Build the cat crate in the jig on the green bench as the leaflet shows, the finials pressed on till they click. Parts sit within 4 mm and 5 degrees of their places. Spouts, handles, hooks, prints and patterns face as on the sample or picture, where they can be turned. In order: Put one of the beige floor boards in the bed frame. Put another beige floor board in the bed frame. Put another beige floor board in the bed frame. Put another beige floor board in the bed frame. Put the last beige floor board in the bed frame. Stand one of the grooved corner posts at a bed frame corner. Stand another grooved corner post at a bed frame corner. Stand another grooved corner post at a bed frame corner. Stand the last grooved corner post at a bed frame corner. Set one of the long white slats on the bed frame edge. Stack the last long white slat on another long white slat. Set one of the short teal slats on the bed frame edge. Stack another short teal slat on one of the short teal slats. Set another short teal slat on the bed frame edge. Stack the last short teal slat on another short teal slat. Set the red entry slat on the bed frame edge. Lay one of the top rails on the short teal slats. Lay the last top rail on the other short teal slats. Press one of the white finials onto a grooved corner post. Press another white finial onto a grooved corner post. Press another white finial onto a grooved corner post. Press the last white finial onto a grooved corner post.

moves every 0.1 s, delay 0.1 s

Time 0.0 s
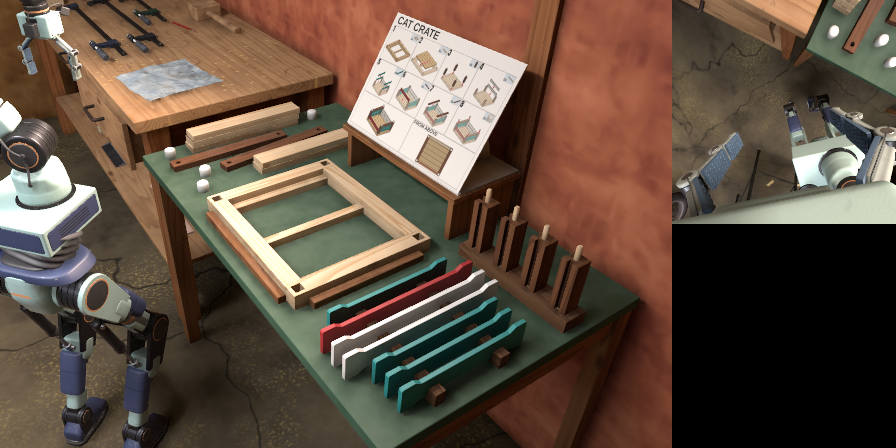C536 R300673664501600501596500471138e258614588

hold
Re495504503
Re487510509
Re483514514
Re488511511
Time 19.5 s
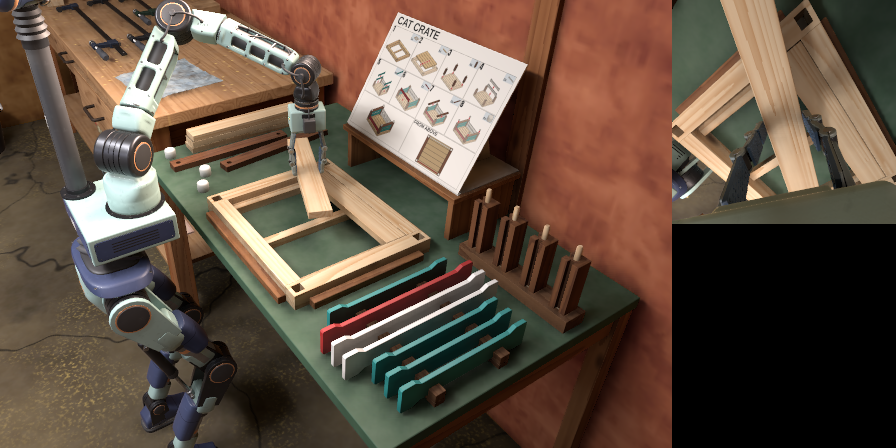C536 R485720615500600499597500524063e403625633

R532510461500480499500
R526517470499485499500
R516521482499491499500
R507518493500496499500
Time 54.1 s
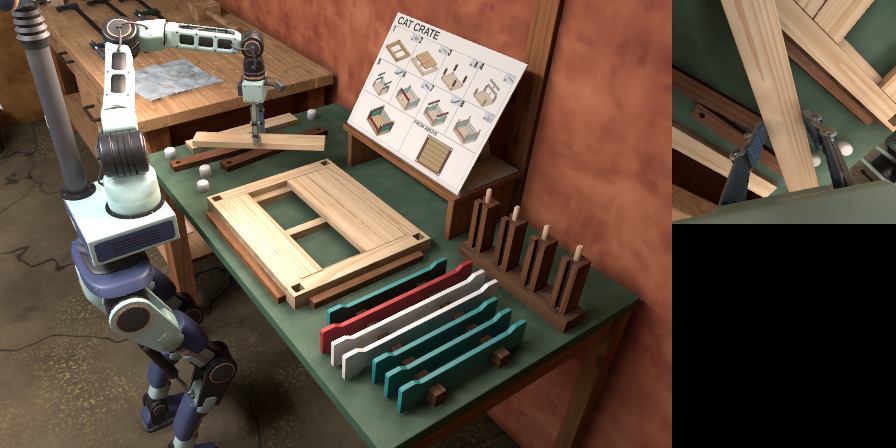C536 R444720665501600500492500400063e358642651

R521500440499517500500e518497501
R521499440499518500500e522499502
R520499440499518499500e526498500
R520499441499518499500e530497499
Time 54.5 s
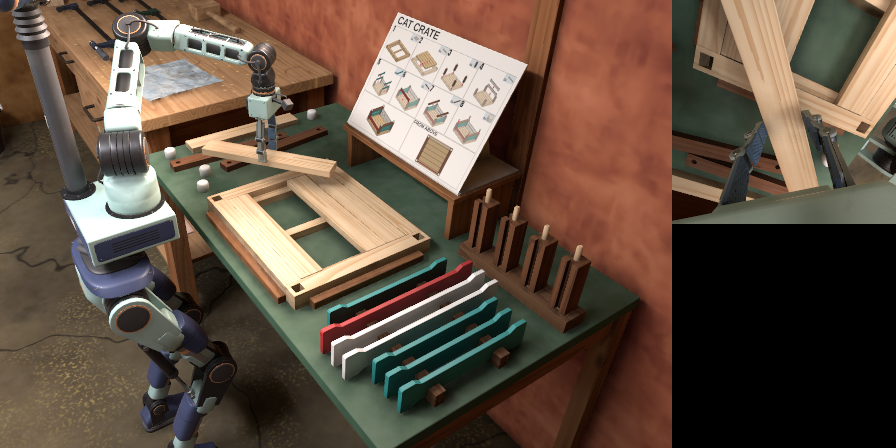C536 R453720639500600500466500406063e366640651

R520500440499518500500e535496497
R520500441499517500500e539497495
R521499441499517500500e542498493
R520499441499518499500e544499490
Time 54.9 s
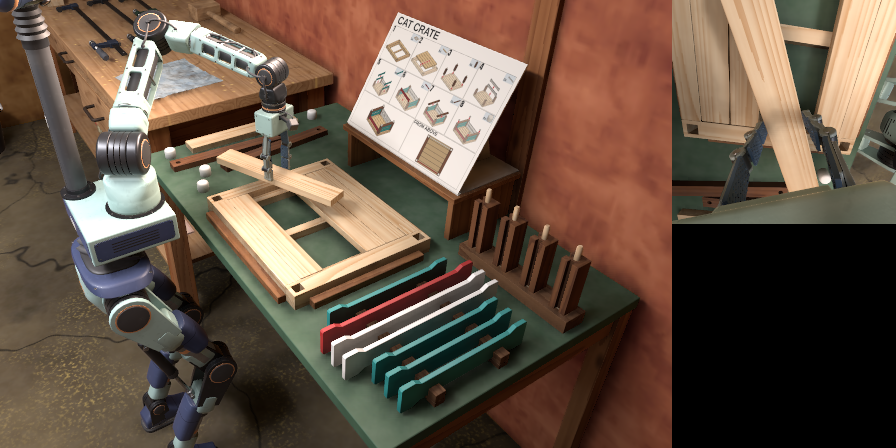C536 R462720613500600500442500419063e382638649

R520500440499518499500e546500487
R519503444499517499500e545501484
R517508449499515500500e544504483
R513515460500512500500e537508487
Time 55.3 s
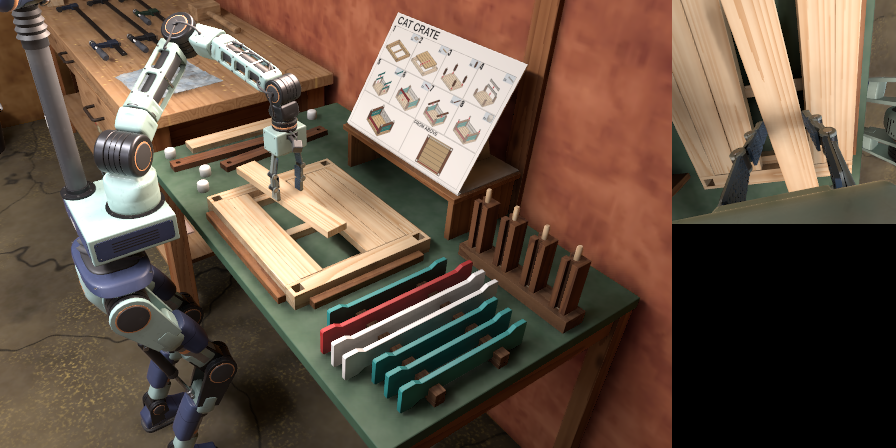C536 R471722588500600499423500437063e402637644

R509521475500507499500
R504520489499503499500
R501513497
R500506500
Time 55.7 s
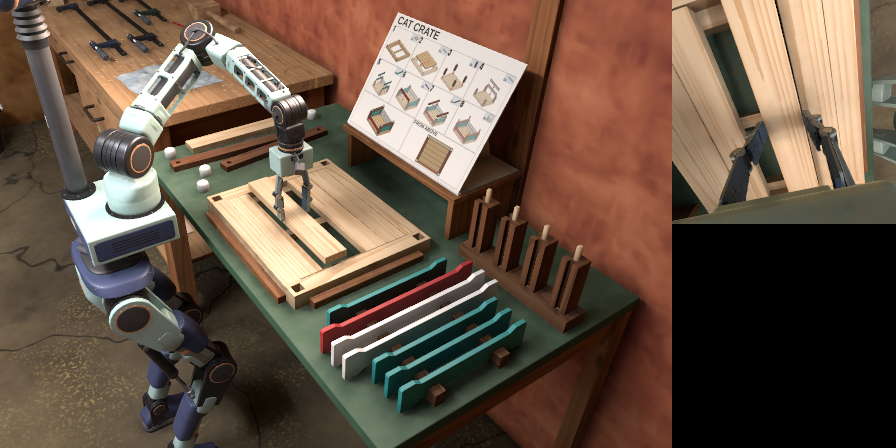C536 R475730578500600499417500444063e415641639

hold
hold
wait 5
R499501500500501500500
R499503500
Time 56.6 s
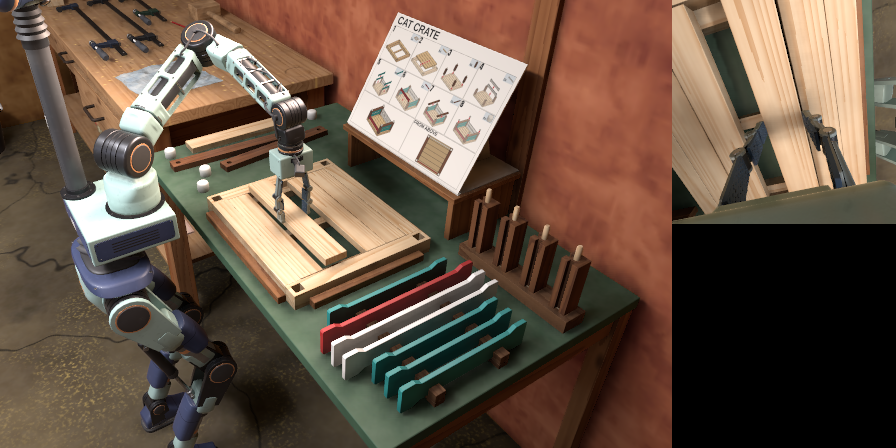C536 R475731579501600499417500444063e415641640

R499505500
R500505500
R500505500
R500505500
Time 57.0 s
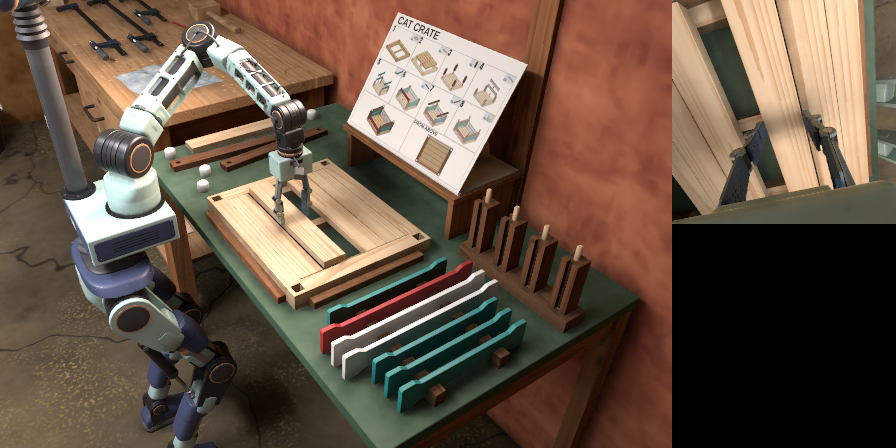C536 R474733579501600499417500445063e415642640

R500505500
R499504499
R498504499
R498504499
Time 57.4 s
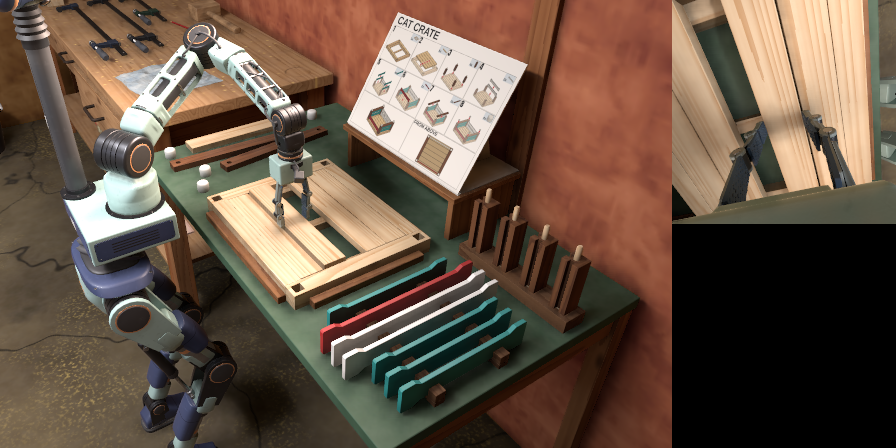C536 R474735578501600499417500445063e416643640

R499503499
hold
R499500500
hold
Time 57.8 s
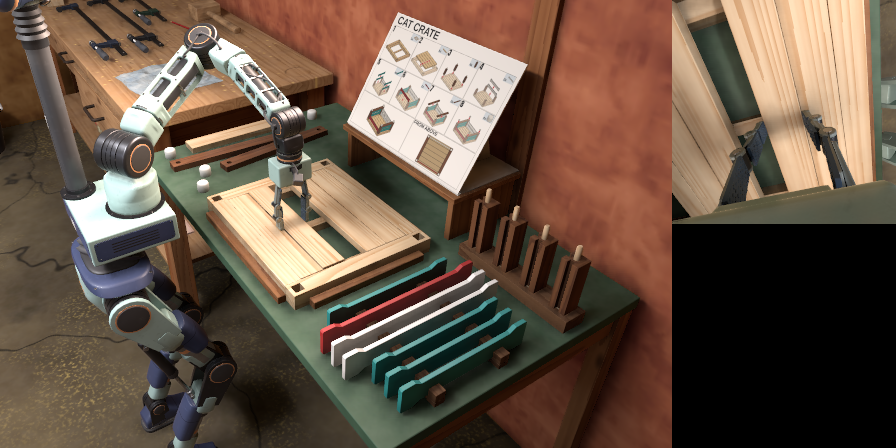C536 R474737578501600499417500445063e416643640

hold
hold
R500500500501500500510
hold
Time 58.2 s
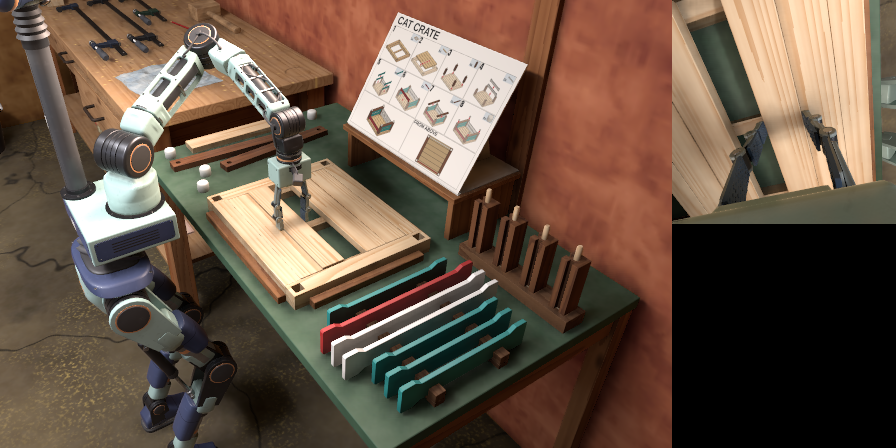C536 R474737578501600499417500445063e416643640

R500500500500500500500
R500500500
R500496500
R500489500
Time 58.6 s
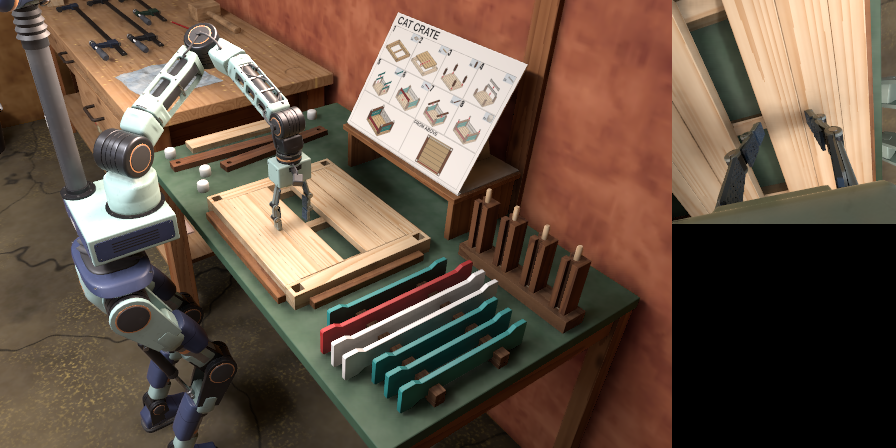C536 R474736578501600499417500445073e416643640

R498481507500498500500
R494476519500494500500e477491508
R489478533500490500500e466493514
R484488547500486500500e457495517
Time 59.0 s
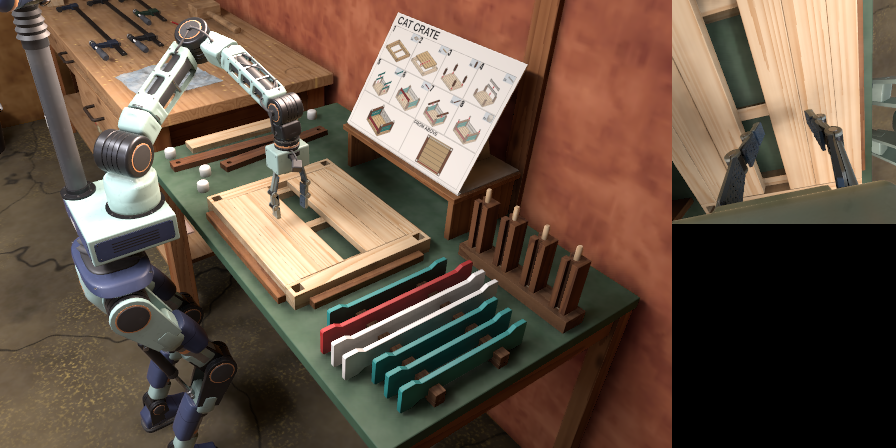C536 R472728584501600499420501440073e411640641

R481496556500484500500e452498518
R480499560500482501500e451500516
R481500559500482501500e454501512
R480501560500482500500e455502509
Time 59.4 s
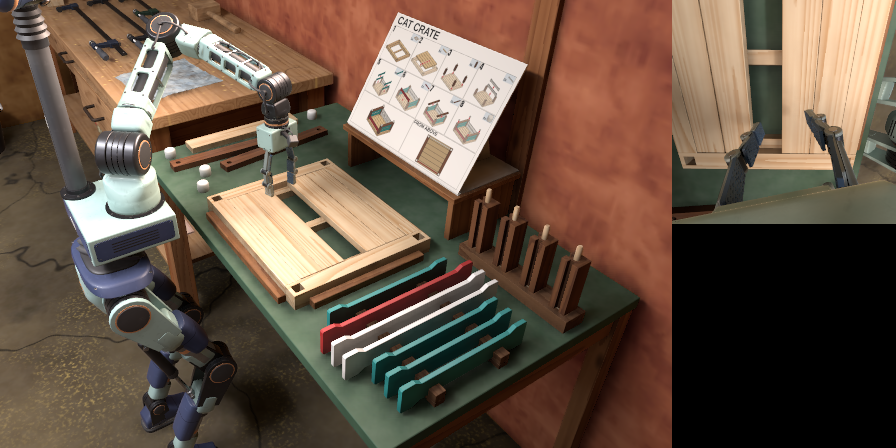C536 R463726608501600499438500422073e390639649

R479500560500482500500e457502506
R480500560501482500500e462503503
R480501560501482501500e467503501
R480501559501483501500e472503500
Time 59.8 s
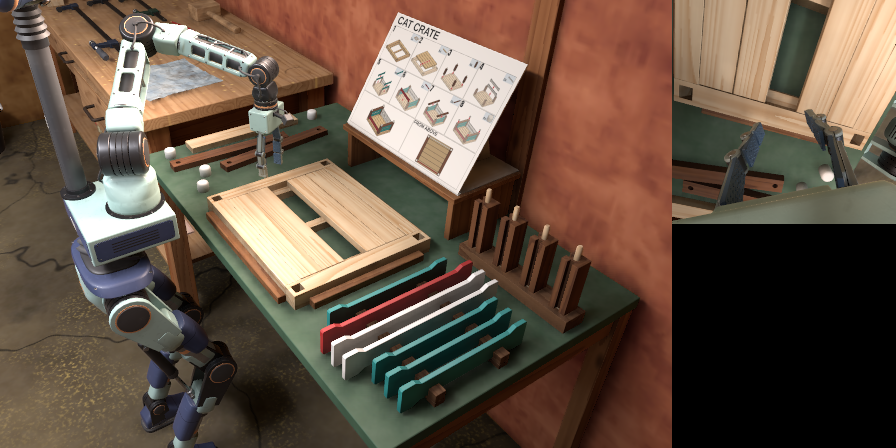C536 R454726634502600499461500408073e371640652

R480500560501482500500e475504500
R480500560501482500500e478505500
R480500560501482500500e483506501
R481500560501482500500
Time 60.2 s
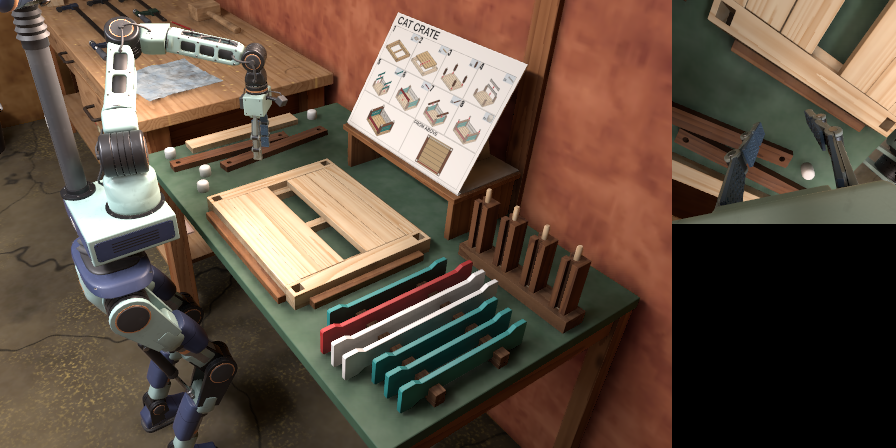C536 R445726660502600499487499401073e359643652

R481500560501482500500
R480501559501483500500
R480500560501482501500
R481500559501482501500
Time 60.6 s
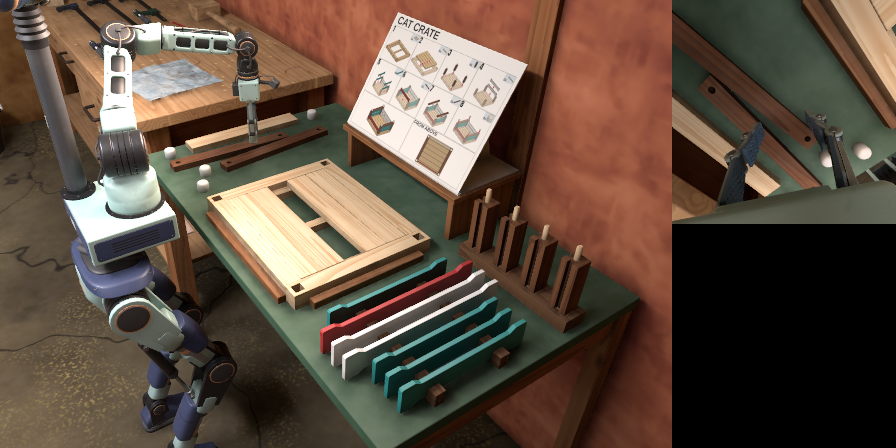C536 R435726686502600499514499401073e355646653

R482500559501483500500
R481500560501482500500
R482504558501483500500
R484511552501485501500
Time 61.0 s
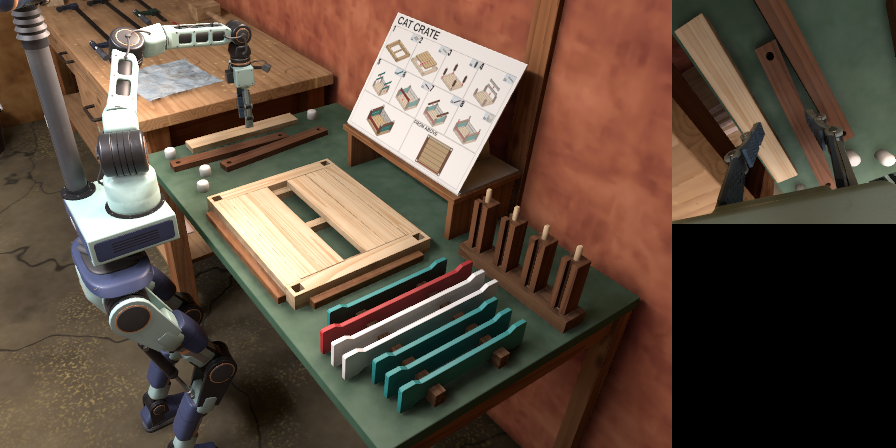C536 R426726712502600498541498409073e359651656

R487518542502487501500
R493523528502491500500
R497521515502496500500
R500515506
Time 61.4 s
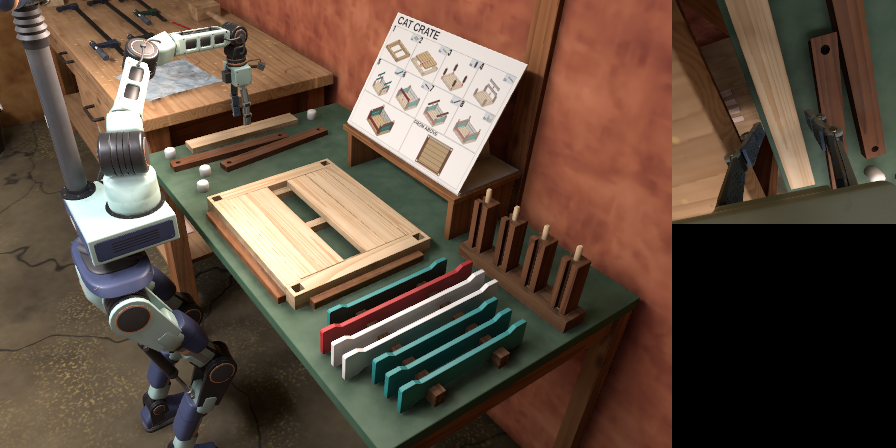C536 R421734728502600499555498417073e365660660

R501507501
hold
R501500500500500500500
R501500500
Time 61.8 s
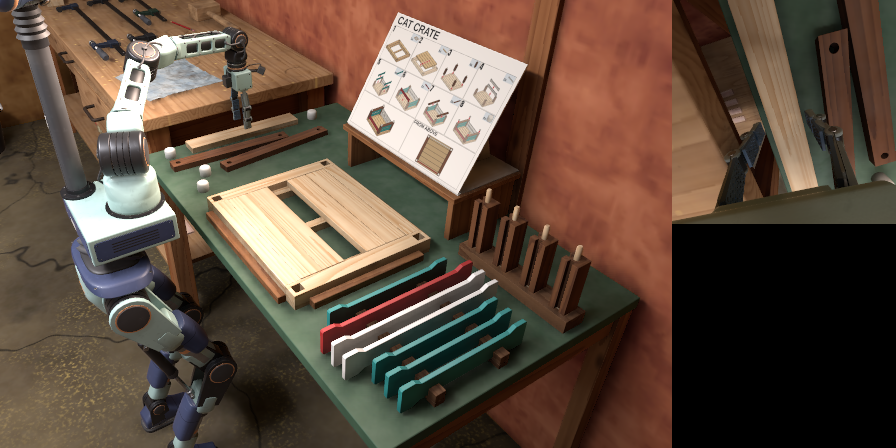C536 R421737729502600500555499417073e366662661

hold
hold
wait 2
R500505500
R500510500
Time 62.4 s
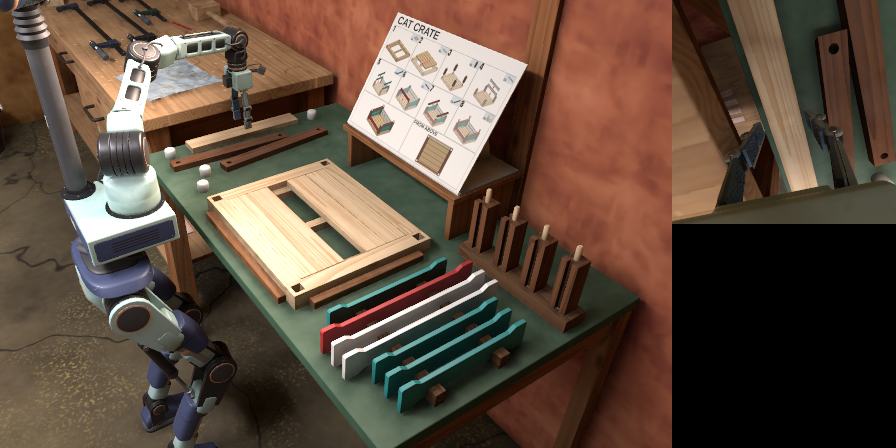C536 R421737729502600500555499417073e366662661

R500513500
R500512500
R500509500
R500506500
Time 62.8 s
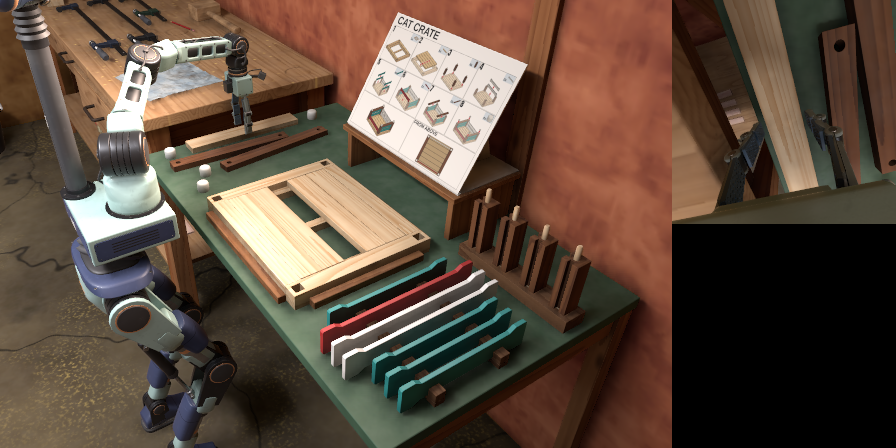C536 R421743729502600499555499417073e366664661

hold
hold
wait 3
R500500500500500500460
R500501500500500500460
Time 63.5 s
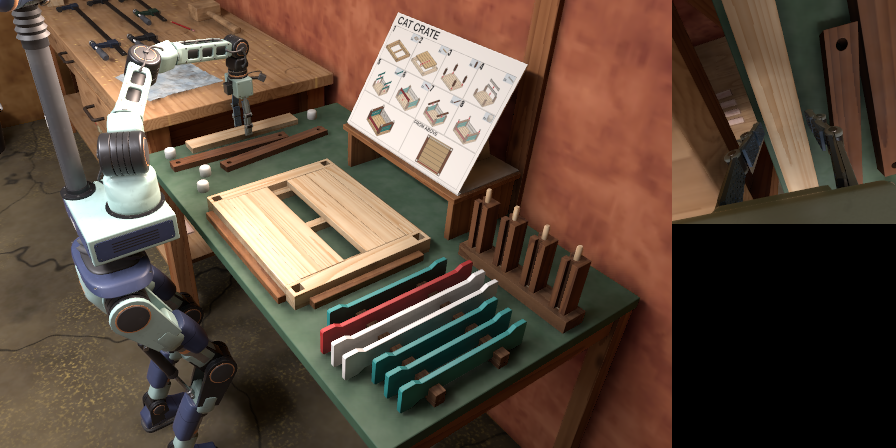C536 R421744729502600500555499417073e366665662

R500501500500500500460
R500500500500500500460
R500500500500500500490
R500500500500500500490
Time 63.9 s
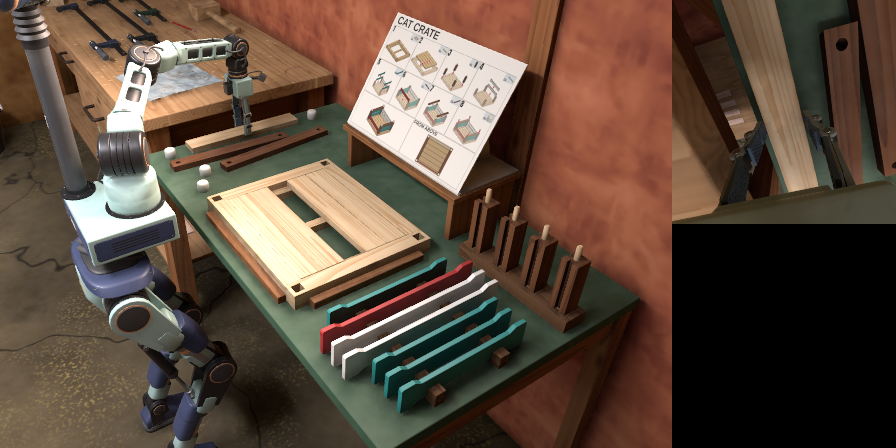C536 R421744729502600500555499417063e366665662

R500497499500500500490
R501490498500501500500
R505477491500503500500
R510464478500507500500
R516457465499511500500e490474490
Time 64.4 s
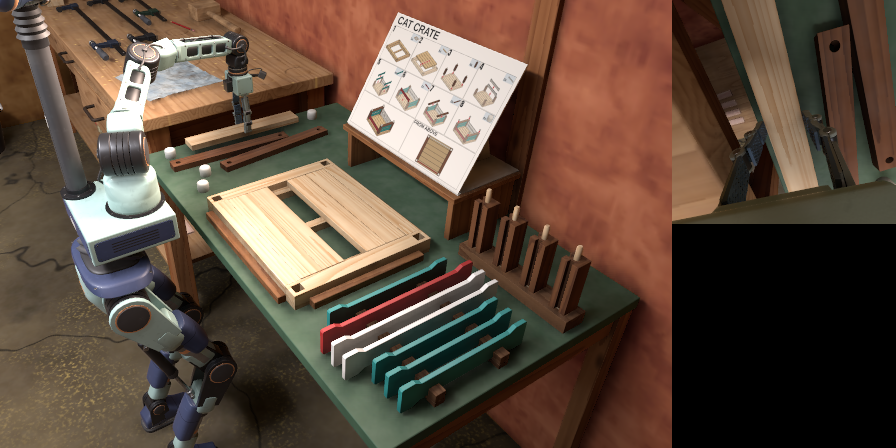C536 R422739727502600499554498416063e365662661

R521457453498514500500
R524467447498516500500
R525480444498518500500
R526491442497518499500
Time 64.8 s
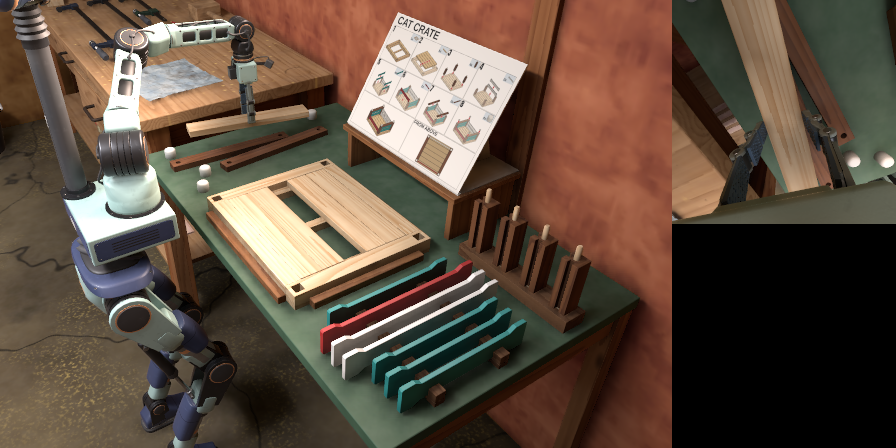C536 R431722709502600499536499407063e361650656

R527497443497518499500
R526499443498518500500
R527500443498518500500e509497499
R526500443498518500500
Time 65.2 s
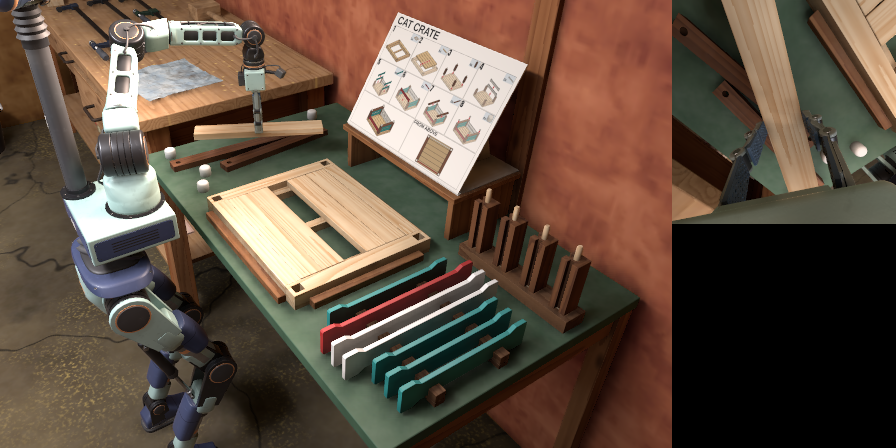C536 R442720684501600497509497400063e361644653

R526500443497518500500
R526499443497518500500
R526500444498518500500
R526500444498517500500e527501501
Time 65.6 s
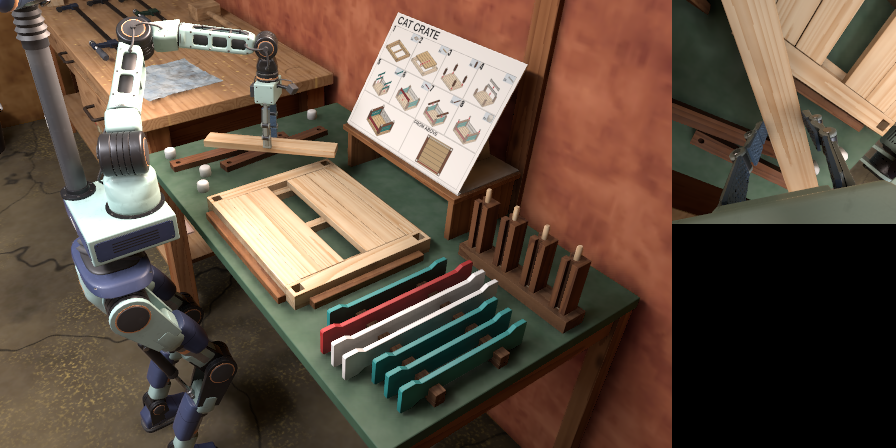C536 R454720659499600495481495402063e368643653

R526499444498517500500e530502500
R526499444498518500500e534501498
R526499444499518500500e537501496
R526500444499517500500
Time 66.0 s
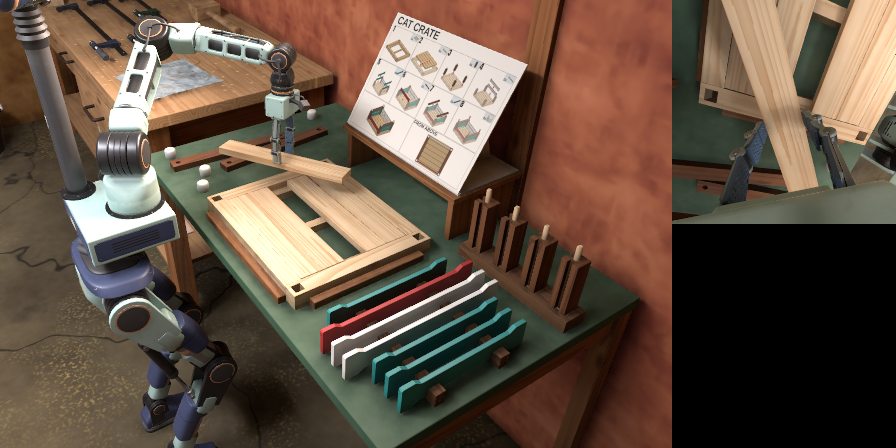C536 R465720635497600493456493411063e382643652

R525500445498517500500
R525500445498518500500
R526500444499518500500
R525503447499517500500e545508483
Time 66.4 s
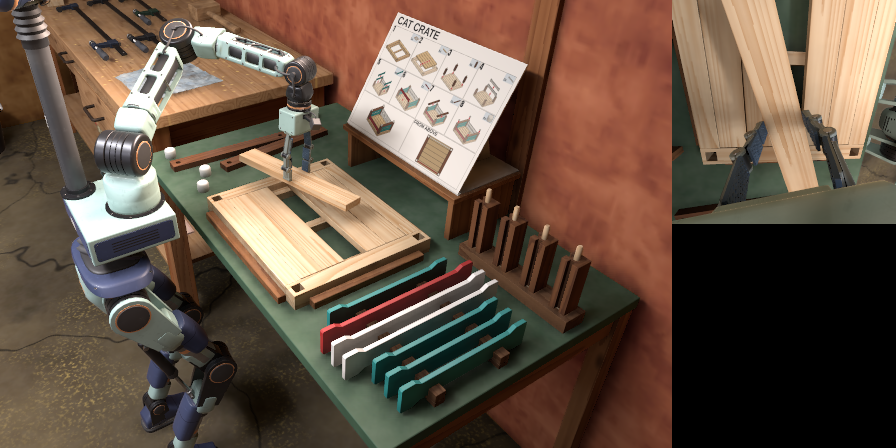C536 R477720611495600493434491426063e401643648

R522509452499515500500e542512483
R516516464499511500500
R510521478499507500500
R504519490499503500500
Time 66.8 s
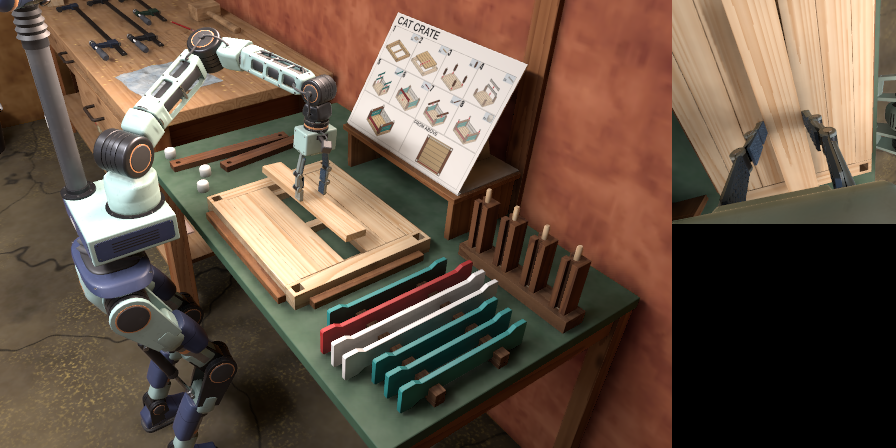C536 R487724590492599494419490442063e419647640

R501513497
R500506499
hold
hold
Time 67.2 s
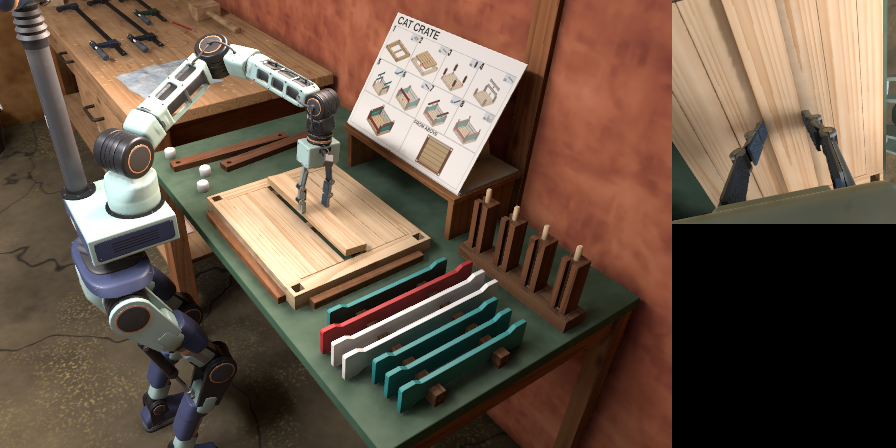C536 R488730587492599493417489445063e422650640

hold
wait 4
R500501500500501499500
R499503501501501498500
R499504501
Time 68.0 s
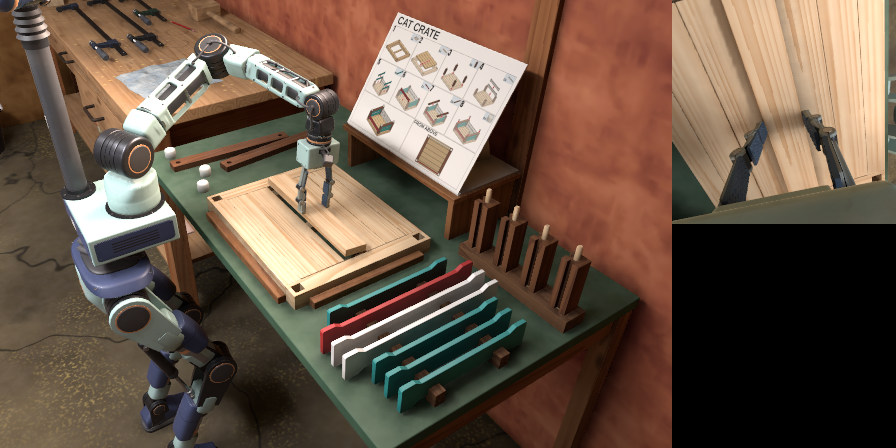C536 R488730587493600493417490445063e422650640

R499504500
R500504500
R502502501
R502500502
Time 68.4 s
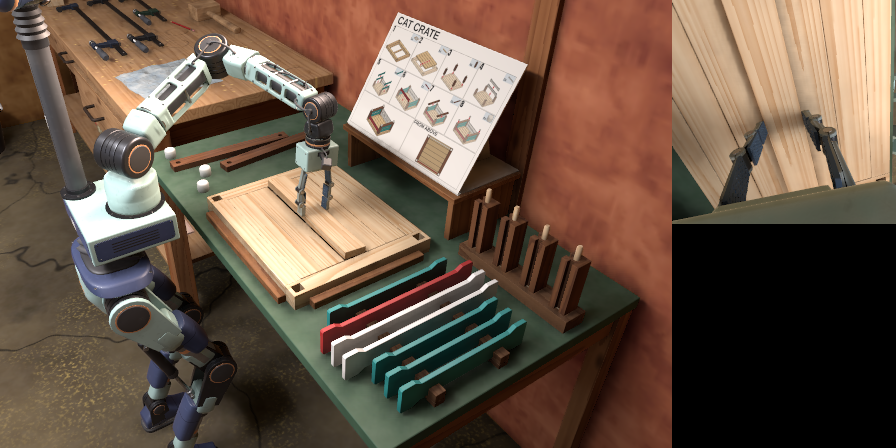C536 R488732587493600494417491445063e422650640

R501500501501500499500
R500501500502500497500
R499502499503500495500
R498503499503500494500
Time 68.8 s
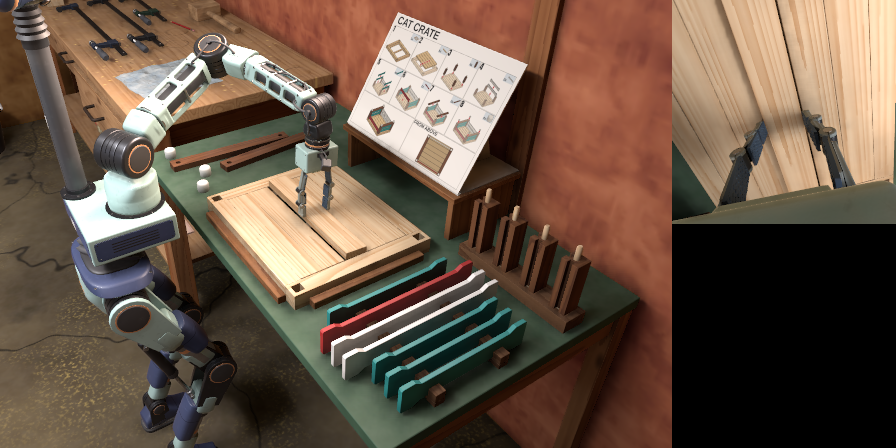C536 R488733588496600496417495445063e422650640

R497504498502500496500
R498504498501500498500
R499505499501500499500
R499505500
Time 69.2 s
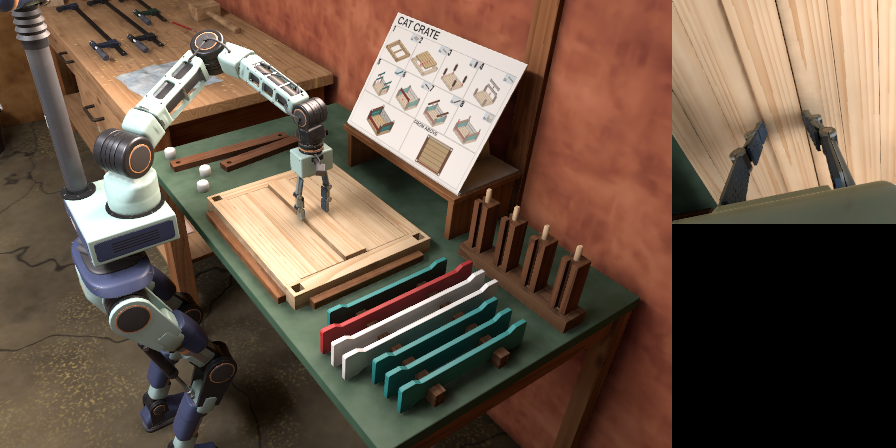C536 R487735587502600499417501445063e420648640

R499504500
hold
hold
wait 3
R500500500500500500513
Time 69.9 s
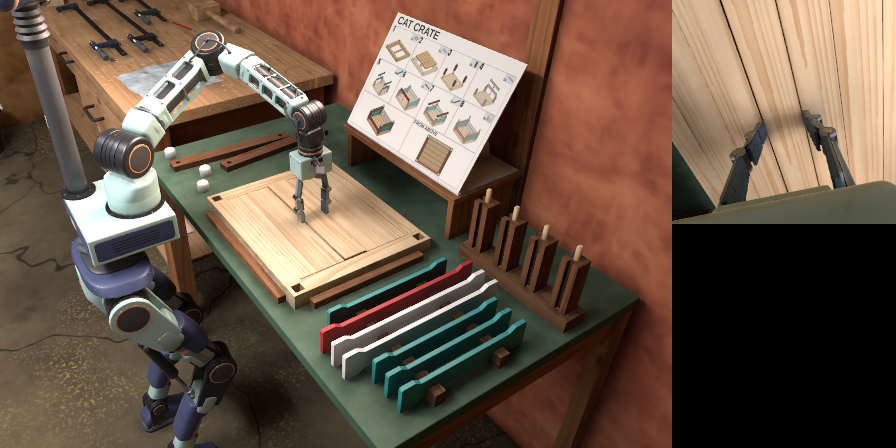C536 R487736587502600500417501445063e420648640

hold
hold
hold
hold
